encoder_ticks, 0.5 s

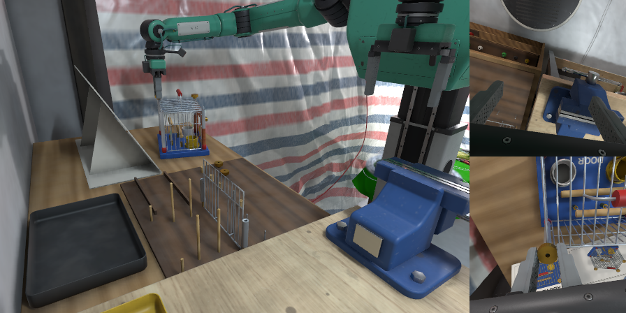R joints 28 81 -33 87 -97 85 -164, 492 -652 170, 1 0 -100, 24 97 0, 24. L joints 86 34 -81 142 -87 97 -72, 323 100 283, 0 0 -100, 0 100 0, 110. Torso joints 750. Base. Camera 911 373 387, -55 -74 -39, -81 59 2
2369,2974,1671,3042,940,3010,180,24,3023,2436,1125,3661,1055,3150,1224,110,750,0,0,2048

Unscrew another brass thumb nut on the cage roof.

2366,2974,1674,3043,939,3010,360,39,3023,2435,1125,3661,1056,3150,1225,110,750,0,0,2048
